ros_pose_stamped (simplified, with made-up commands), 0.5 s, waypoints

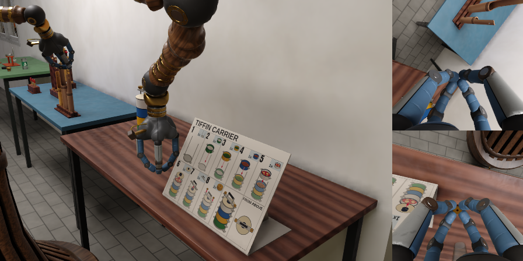R 342 -389 68, 0 0 -100, 71 70 0, 15, tips 0 -17 178, 16 0 178, 0 17 178, -18 0 178. L 556 393 294, 54 18 -82, 17 93 32, 13, tips 0 17 177, 9 1 177, -1 -15 177, -11 1 176. Base. Camera -442 -1136 581, 75 57 -34, 60 -80 0
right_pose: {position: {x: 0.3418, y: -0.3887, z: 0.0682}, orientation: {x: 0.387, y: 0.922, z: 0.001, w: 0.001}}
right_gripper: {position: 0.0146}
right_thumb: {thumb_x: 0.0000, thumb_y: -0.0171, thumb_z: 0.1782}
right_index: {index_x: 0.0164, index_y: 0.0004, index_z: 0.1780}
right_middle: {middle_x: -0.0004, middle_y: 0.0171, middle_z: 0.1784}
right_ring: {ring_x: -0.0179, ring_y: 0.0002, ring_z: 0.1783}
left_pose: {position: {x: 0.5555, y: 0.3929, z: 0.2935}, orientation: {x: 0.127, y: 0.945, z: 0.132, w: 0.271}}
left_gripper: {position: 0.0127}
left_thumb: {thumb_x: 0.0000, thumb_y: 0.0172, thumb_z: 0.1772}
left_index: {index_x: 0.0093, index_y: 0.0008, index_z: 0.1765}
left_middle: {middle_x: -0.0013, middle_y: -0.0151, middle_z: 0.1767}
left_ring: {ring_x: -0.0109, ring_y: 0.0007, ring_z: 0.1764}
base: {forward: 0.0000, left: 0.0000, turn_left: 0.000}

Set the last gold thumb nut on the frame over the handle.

right_pose: {position: {x: 0.3963, y: -0.3368, z: 0.0982}, orientation: {x: 0.391, y: 0.920, z: 0.002, w: 0.000}}
right_gripper: {position: 0.0002}
right_thumb: {thumb_x: 0.0000, thumb_y: -0.0001, thumb_z: 0.1677}
right_index: {index_x: -0.0078, index_y: 0.0002, index_z: 0.1627}
right_middle: {middle_x: -0.0003, middle_y: -0.0083, middle_z: 0.1619}
right_ring: {ring_x: 0.0082, ring_y: 0.0002, ring_z: 0.1618}
left_pose: {position: {x: 0.5556, y: 0.3931, z: 0.2933}, orientation: {x: 0.126, y: 0.945, z: 0.131, w: 0.271}}
left_gripper: {position: 0.0000}
left_thumb: {thumb_x: 0.0000, thumb_y: 0.0073, thumb_z: 0.1725}
left_index: {index_x: -0.0045, index_y: 0.0005, index_z: 0.1680}
left_middle: {middle_x: -0.0013, middle_y: -0.0029, middle_z: 0.1687}
left_ring: {ring_x: 0.0008, ring_y: -0.0002, ring_z: 0.1688}
base: {forward: 0.0000, left: 0.0001, turn_left: 0.000}
